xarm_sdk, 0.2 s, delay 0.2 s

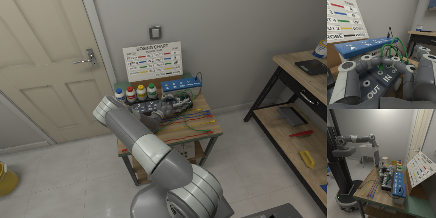R 653 -307 867, 46 -89 2, -89 -46 0, 0, tips 0 -12 158, 30 95 176, 0 9 161, -30 94 176. Base. Head -28 50. Camera 8 121 1665, 57 -30 -77, -46 -89 0
arm.set_servo_cartesian([652.7, -306.9, 867.5, -9.3, -88.8, 126.8])
arm.set_gripper_position(0)
arm.move_thumb(0.0, -11.8, 158.3)
arm.move_index(30.3, 95.2, 176.0)
arm.move_middle(0.0, 8.8, 160.7)
arm.move_ring(-30.3, 94.3, 176.3)
base.move(0.0, 0.0, 0.0)
head.move(-27.5, 50.3)

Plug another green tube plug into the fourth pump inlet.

arm.set_servo_cartesian([652.3, -306.4, 860.1, -9.7, -88.9, 127.3])
arm.set_gripper_position(3)
arm.move_thumb(0.0, 3.0, 147.8)
arm.move_index(30.3, 94.9, 176.1)
arm.move_middle(0.0, -16.0, 143.1)
arm.move_ring(-30.3, 94.0, 176.4)
